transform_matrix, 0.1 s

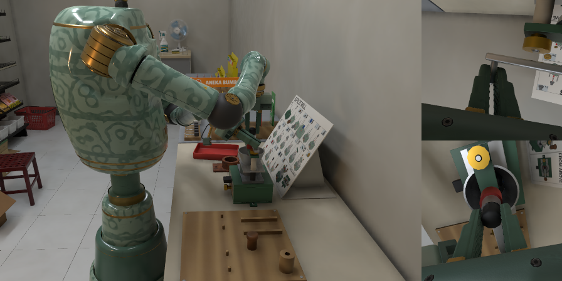R 430 -5 1054, 0 -1 -100, 100 -3 0, 22. L 427 -102 1042, 80 -37 -47, 42 91 1, 7. Base. Camera 242 -1132 1431, 4 94 -34, 100 -4 0
right matrix: 0.030 1.000 -0.003 0.430 1.000 -0.030 -0.007 -0.005 -0.007 -0.003 -1.000 1.054; gripper: 0.022
left matrix: -0.422 0.424 0.801 0.427 0.203 0.906 -0.372 -0.102 -0.884 0.006 -0.468 1.042; gripper: 0.007
base: 0.000 0.000 0.000

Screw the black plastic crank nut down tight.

right matrix: 0.307 0.952 -0.005 0.430 0.952 -0.307 -0.005 -0.005 -0.007 -0.003 -1.000 1.054; gripper: 0.000
left matrix: -0.424 0.423 0.800 0.427 0.197 0.906 -0.375 -0.102 -0.884 -0.002 -0.468 1.042; gripper: 0.000
